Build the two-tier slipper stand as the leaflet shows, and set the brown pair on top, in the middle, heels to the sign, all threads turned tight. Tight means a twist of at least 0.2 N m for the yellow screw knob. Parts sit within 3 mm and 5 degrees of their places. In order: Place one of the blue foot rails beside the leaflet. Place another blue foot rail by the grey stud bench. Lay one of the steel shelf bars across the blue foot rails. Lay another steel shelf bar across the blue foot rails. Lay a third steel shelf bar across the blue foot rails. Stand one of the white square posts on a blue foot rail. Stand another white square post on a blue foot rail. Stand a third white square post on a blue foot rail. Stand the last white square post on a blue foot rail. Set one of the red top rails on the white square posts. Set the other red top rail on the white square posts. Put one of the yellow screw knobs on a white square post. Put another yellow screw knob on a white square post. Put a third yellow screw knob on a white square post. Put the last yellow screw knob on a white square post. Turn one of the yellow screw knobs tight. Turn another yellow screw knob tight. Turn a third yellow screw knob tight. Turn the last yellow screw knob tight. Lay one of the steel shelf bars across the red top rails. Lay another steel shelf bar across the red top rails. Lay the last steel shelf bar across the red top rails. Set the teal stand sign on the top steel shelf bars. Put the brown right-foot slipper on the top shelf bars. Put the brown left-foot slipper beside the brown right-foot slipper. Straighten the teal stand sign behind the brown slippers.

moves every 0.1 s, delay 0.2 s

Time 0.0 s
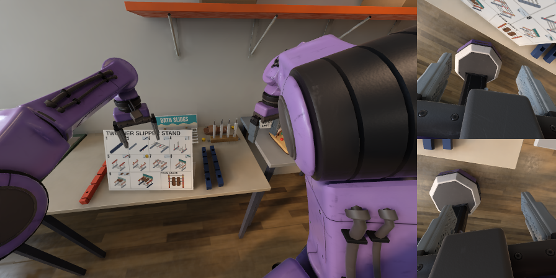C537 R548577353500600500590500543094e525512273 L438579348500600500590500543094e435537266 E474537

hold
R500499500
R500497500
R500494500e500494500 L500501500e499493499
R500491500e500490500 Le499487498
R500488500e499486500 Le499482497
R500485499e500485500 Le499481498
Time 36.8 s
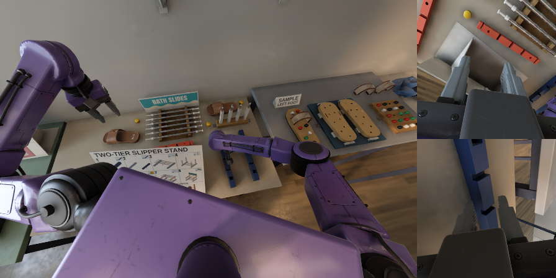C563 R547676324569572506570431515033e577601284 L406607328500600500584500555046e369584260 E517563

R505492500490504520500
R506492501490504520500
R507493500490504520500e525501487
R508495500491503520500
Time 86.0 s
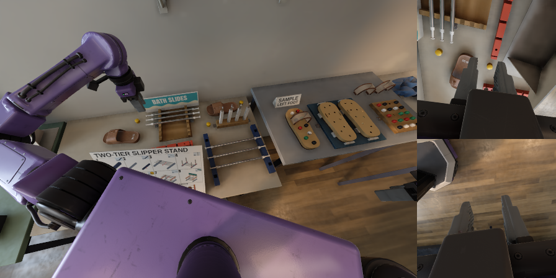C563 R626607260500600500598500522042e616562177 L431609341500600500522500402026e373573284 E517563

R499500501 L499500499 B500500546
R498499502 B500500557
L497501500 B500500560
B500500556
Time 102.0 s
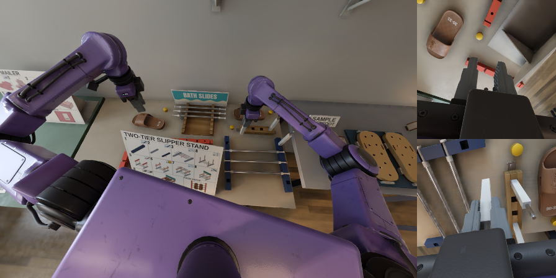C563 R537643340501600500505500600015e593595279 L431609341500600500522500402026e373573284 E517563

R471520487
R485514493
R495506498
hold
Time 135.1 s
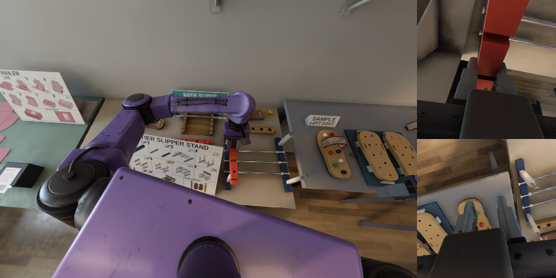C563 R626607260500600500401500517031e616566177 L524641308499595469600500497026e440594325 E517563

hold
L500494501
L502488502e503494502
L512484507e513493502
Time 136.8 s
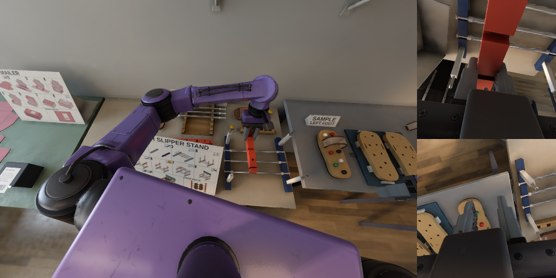C563 R626607259500600500401500517031e616566177 L541633318499596471600500497026e457588325 E517563

L456507475
L463511479
L475515485499501501500e476511498
R501500500 L487516492e488513496
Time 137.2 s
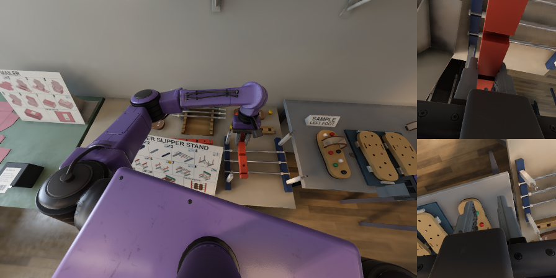C563 R626607260500600500401500517031e616566177 L529635310500596471600499497026e444591326 E517563

L495515497
L499509499
hold
hold
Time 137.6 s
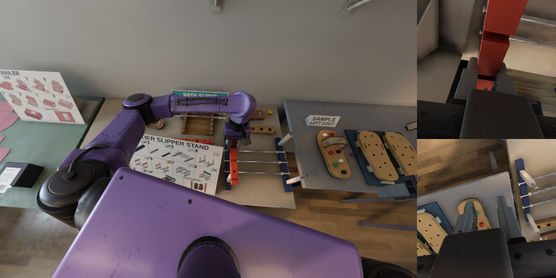C563 R626607259500600500401500517031e616566177 L523641308499596470600500496026e440595325 E517563

hold
hold
L500505500
L499510500
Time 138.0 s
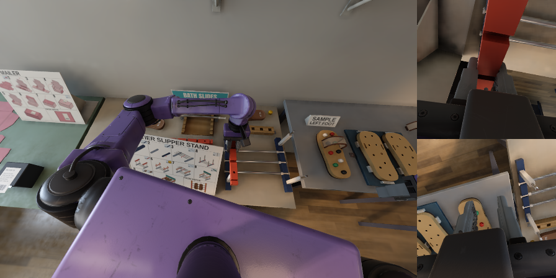C563 R626607260500600500401500517031e616566177 L524641308499596470600500496026e441595325 E517563

L499516500
L499518500
L500517500e499512495
L500513500
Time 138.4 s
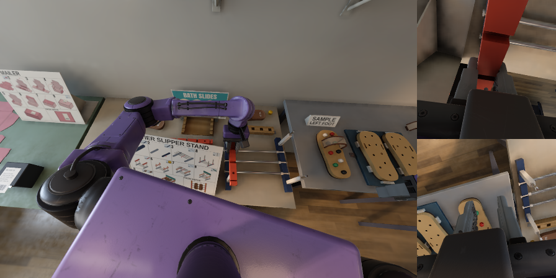C563 R626607260500600500401500517031e616566177 L524647308499595470600500496026e440597324 E517563

L500508500
hold
hold
hold
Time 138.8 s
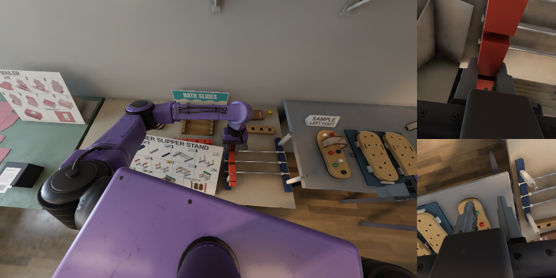C563 R626607260500600500401500517031e616566178 L524649308499596472600500497026e440600323 E517563

hold
L500501500499500500516
hold
hold
hold
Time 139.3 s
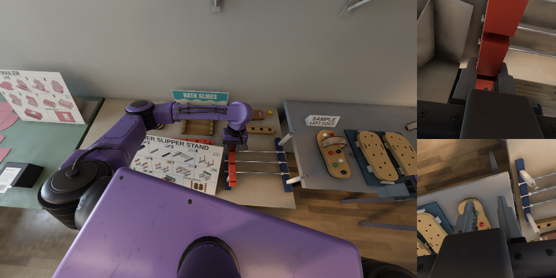C563 R626607260500600500401500517031e616566177 L524649308499596472600500496042e440600323 E517563

L500494501
L500484504
L500470508e501483507
L500456510e501474510
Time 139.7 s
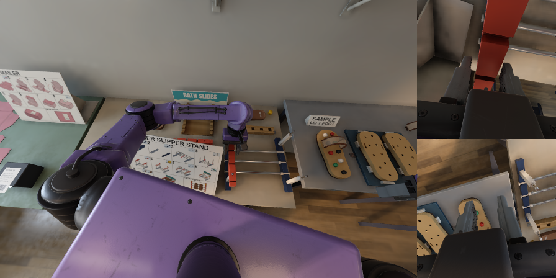C563 R626607260500600500401500517031e616566177 L524649308499596471600500496042e440599324 E517563

L500445509e502467511
L500439506e503461511
L500440503e503461509
L500447500e502464507
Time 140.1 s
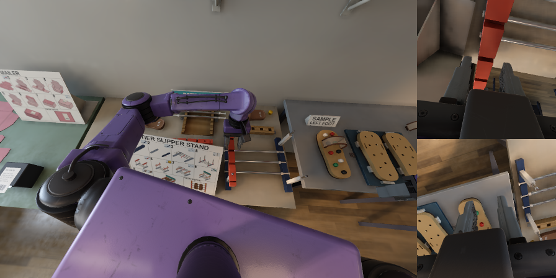C563 R626607259500600500401500517031e616566177 L524633311499596471600500497042e441588327 E517563

L500462499e503475504
L500479499e502486502
Le500493501
hold
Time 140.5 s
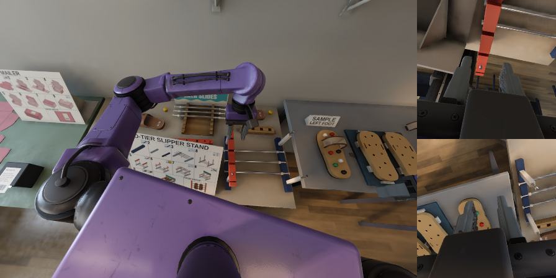C563 R626607260500600500401500517031e616566178 L524617311499596471600500496042e442579329 E517563

hold
hold
B500500499
B500500491
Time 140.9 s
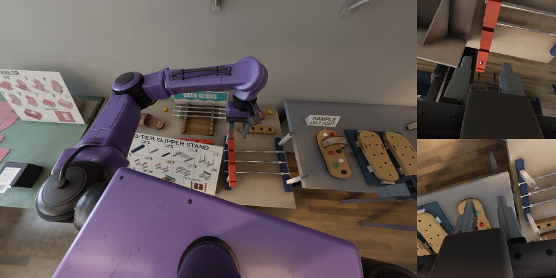C563 R626607260500600500401500517031e616566177 L524615311499596471600500496042e442577329 E517563

B500500477
B500500461
R501500498 B500500447
L502499498 B500500437
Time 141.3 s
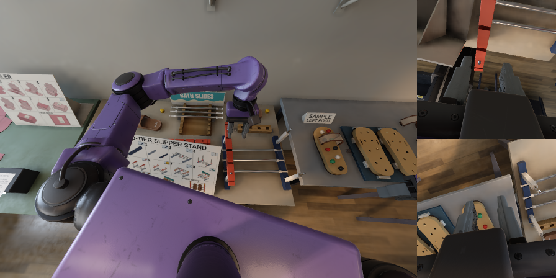C563 R626607259500600500401500517031e617566177 L524615311499596471600500497042e442577329 E517563

R501500498 B500500431
B500500429
L500500500 B500500432
B500500438
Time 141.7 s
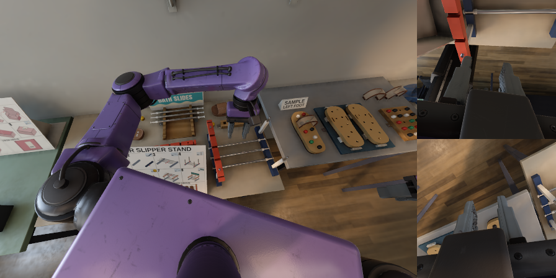C563 R626607259500600500401500517031e616566177 L524615311499596471600500496042e442577329 E517563

B500500449
B500500462
L498500501 B500500478
hold
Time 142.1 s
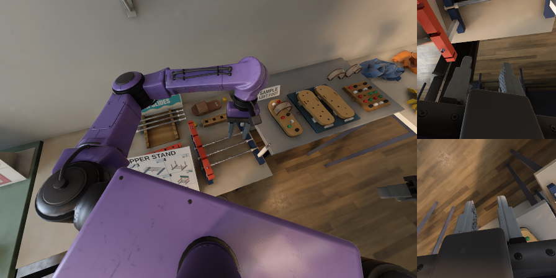C563 R626607259500600500401500517031e616566177 L524615311499596471600500496042e442577330 E517563

R498500502
hold
R499500501
hold
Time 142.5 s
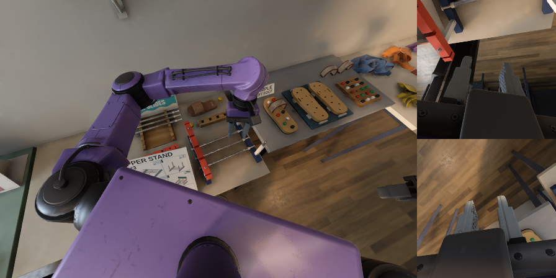C563 R626607259500600500401500517031e616566177 L524615311499596471600500496042e442577329 E517563

hold
hold
hold
L490503507501503500504
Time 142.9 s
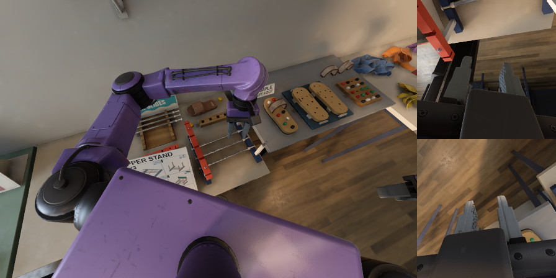C563 R626607260500600500401500517031e616566178 L524615311499596471600500496042e442577329 E517563

L480506515502506500500
L465510525503511500500e470508498
L453513532503514499500e463510496
L445516535504516499500e453515492
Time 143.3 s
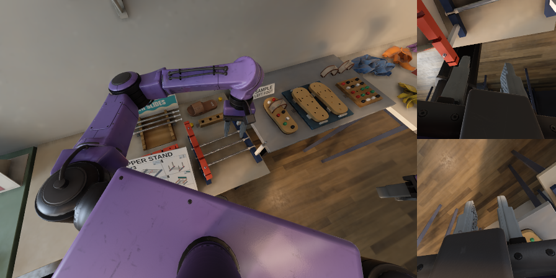C563 R626607260500600500401500517031e616566178 L518617315497596473600500490046e436578329 E517563

L440519534504517499500e452513489
L438520530505518500500e451515485
L437522526505518500500e447515480
L436523520504518499500e446515475
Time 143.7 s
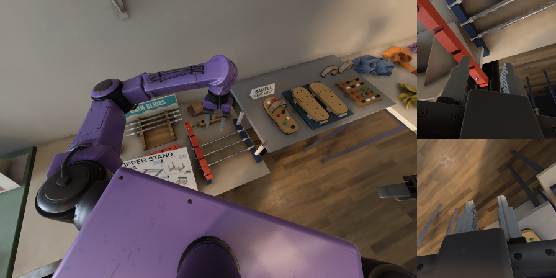C563 R626607259500600500401500517031e616566177 L496624328494598479595500469046e420583326 E517563

L434524516504518499500e446514470
L434525511504518499500e446512465
L434526506504518499500e446508460
L435527500504517498500e447502455
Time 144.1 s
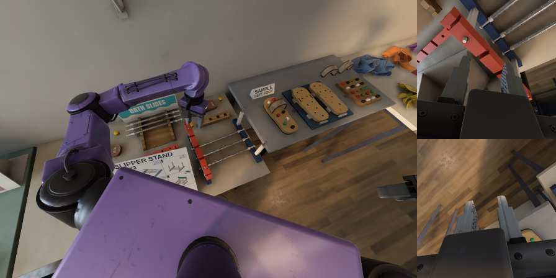C563 R626607260500600500401500517031e616566177 L477631333492599485587499452046e402588316 E517563

L435528495504517498500e447489451
L437529490504518498500e449474449
L439531486504518498500e456465449
L441532482503518497500
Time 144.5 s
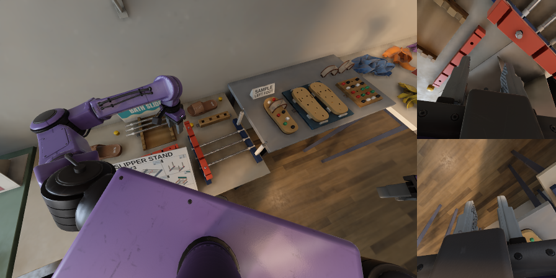C563 R626607260500600500401500517031e616566177 L452642332493599492574500433046e384586300 E517563

L444534479503518497500
L447536476503518497500
L450539475503518496500
L455544475503518496500
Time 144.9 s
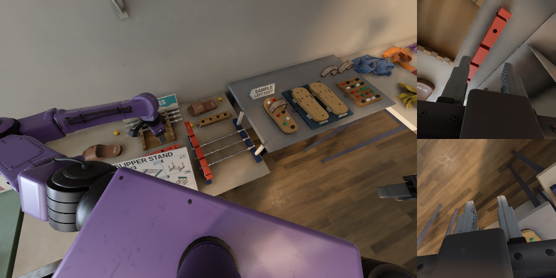C563 R626607260500600500401500517031e616566177 L435653326495600496560500420046e372570283 E517563

L462548477502517496500
L474548483502514497500
L485544490501511497500
L494529496
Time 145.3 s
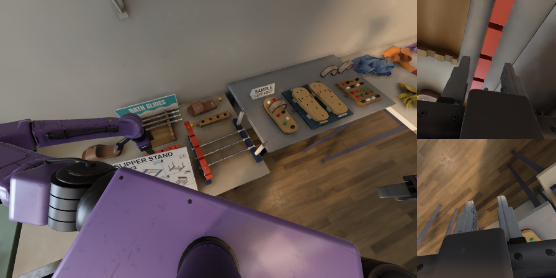C563 R626607260500600500401500517031e616566178 L421669318499600499543500410046e370563276 E517563

L498515498
L500504499
hold
hold
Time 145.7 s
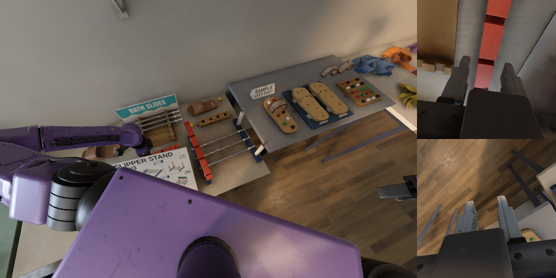C563 R626607259500600500401500517031e616566177 L420676316500600500538500408046e371565277 E517563

hold
L500510500
L501521500
L501527500
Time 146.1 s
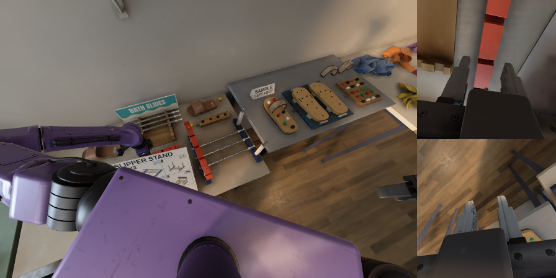C563 R626607260500600500401500517031e616566177 L420678317500600500539500408046e370566278 E517563

L500525500
L500516500
hold
hold
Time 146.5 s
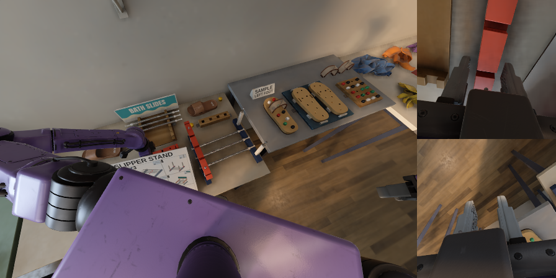C563 R626607259500600500401500517031e616566177 L420685316500600500539500408046e371571280 E517563

hold
hold
hold
L500500500500500500466
hold
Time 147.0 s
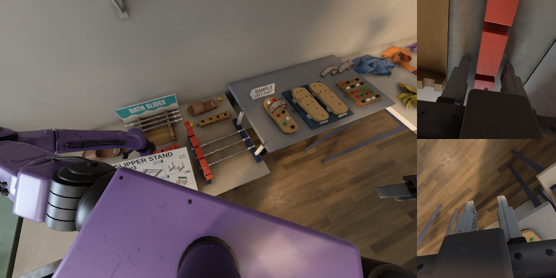C563 R626607260500600500401500517031e616566177 L420686316500600500539500408046e371572281 E517563

hold
hold
L500493500500499500500
L500482501500497500500
L503466503500493500500
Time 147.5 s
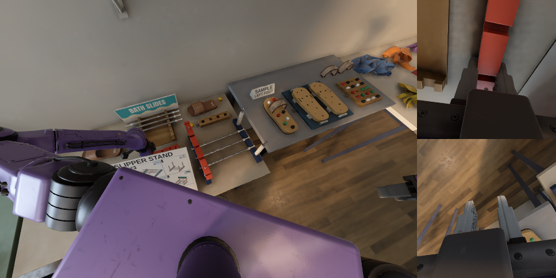C563 R626607260500600500401500517031e616566177 L420685316500600500539500408026e371572281 E517563

L507452507500488500500e498474489
L514444512500484500500
L522443518500481500500
L530446524500480500500
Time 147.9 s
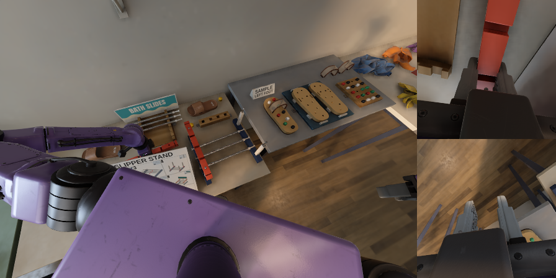C563 R626607260500600500401500517031e617566177 L421674318500600500547500412026e371564277 E517563

L537450528500480500500
L542455530500480500500
L546459531500480500500
L550463531500480500500
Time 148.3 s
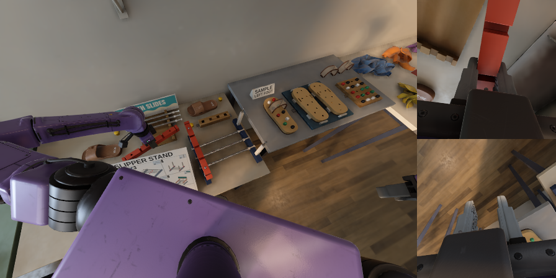C563 R626607260500600500401500517031e616566177 L431655326500600500567500426026e371567280 E517563

L553467530500480499500
L556470528500480499500e533542547
L558473526500480500500
L561476523501479500500
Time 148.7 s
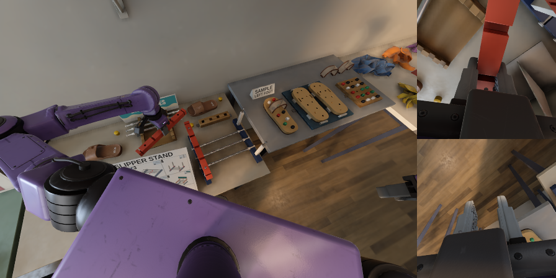C563 R626607260500600500401500517031e616566177 L451642337500600500584500446026e379581295 E517563

L563479519501479500500
L565481515501479500500e554512544
L567483510501480500500e556507540
L568486506501480500500e558502536
